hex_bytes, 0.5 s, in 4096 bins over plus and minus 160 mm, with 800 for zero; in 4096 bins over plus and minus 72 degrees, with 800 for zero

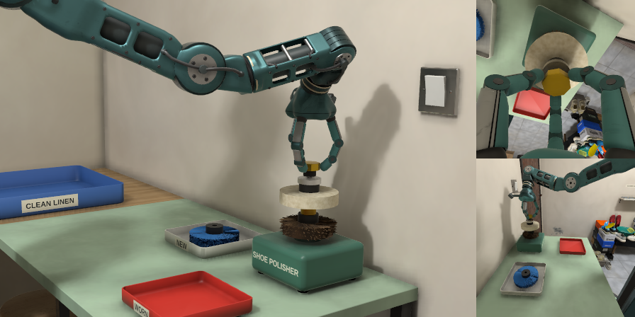R 147 241 1339, 0 100 1, 47 1 -88, 39, tips 0 -28 152, 25 15 152, -23 13 151. Base. Camera 479, 0 17 99, 100 -1 0

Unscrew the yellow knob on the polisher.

7F38008067FA7FAC57AF68007DA80283481C8047CB829806800800800
